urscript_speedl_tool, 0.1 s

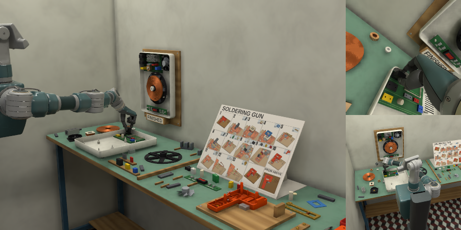R -256 552 2115, 0 100 -1, 79 1 62, 3, tips 15 35 124, 16 60 125, 7 45 63, -10 43 56, -22 41 51. Base. Camera 605, 0 22 98, 100 1 0

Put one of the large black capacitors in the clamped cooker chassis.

speedl(in_tool([0.004, 0.002, 0.032, 0.00, 0.00, 0.00]), a=5)
rq_move(255)
set_thumb([0.000, 0.000, 0.000])
set_index([0.000, 0.000, 0.000])
set_middle([0.000, 0.000, 0.000])
set_ring([0.000, 0.000, 0.000])
set_little([0.000, 0.000, 0.000])
set_base([0.000, 0.000, 0.00])
